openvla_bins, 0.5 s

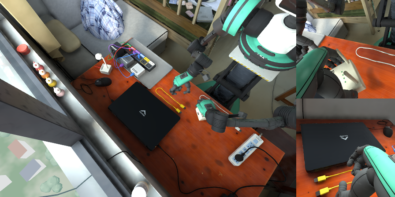R 179 -22 841, 7 71 70, -99 11 -2, 22, tips 17 21 106, 16 73 108, 6 43 75, -10 40 66, -22 39 60. L 307 70 784, 17 39 90, 12 90 -42, 63, tips 15 -8 125, 21 -86 125, 4 -86 125, -12 -86 121, -28 -85 110. Base. Camera 878, -3 -41 -91

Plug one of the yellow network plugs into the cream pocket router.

132 147 163 128 128 128 58 128 128 128 128 128 128 128 128 128 128 128 128 128 128 128 128 128 128 128 128 128 127 128 128 128 128 128 128 128 128 128 128 128 128 129 128 128 128 128 128
